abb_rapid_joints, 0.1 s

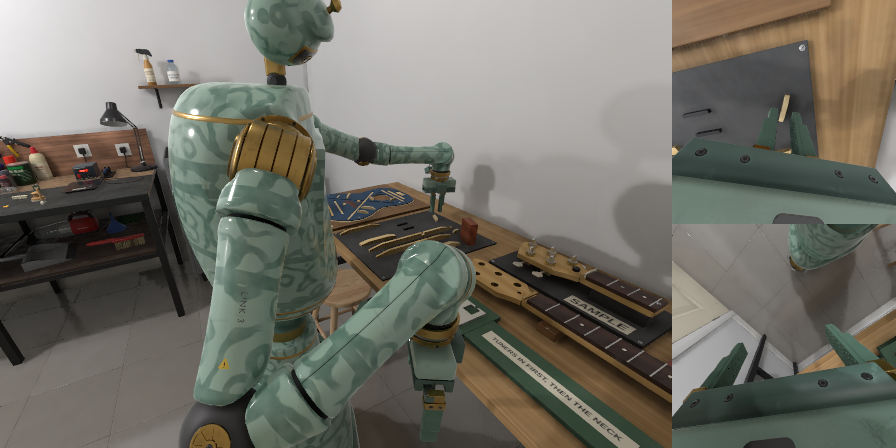R joints -16 39 18 142 155 165 138, 242 -361 85, -1 1 -100, 18 98 1, 110. L joints 63 35 -49 47 91 -106 -58, 578 406 45, -1 0 -100, 100 -10 -1, 18. Torso joints 383. Base. Camera 101 -662 511, 7 90 -42, 99 -10 -4
T_ROB_R: MoveAbsJ [-16.1,38.7,17.9,141.7,154.7,164.6,138.4], vmax, fine, tool0;
T_ROB_R: g_MoveTo 110.0;
T_ROB_L: MoveAbsJ [63.5,34.5,-48.9,46.9,90.5,-106.1,-58.1], vmax, fine, tool0;
T_ROB_L: g_MoveTo 18.0;
Set_torso [383.2];
Set_base [0.0,0.0,0.0];

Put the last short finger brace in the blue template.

T_ROB_R: MoveAbsJ [-16.1,38.7,18.0,141.6,154.7,164.5,138.4], vmax, fine, tool0;
T_ROB_L: MoveAbsJ [63.2,34.4,-49.0,46.7,90.0,-105.2,-58.4], vmax, fine, tool0;
Set_base [-0.1,0.1,0.0];
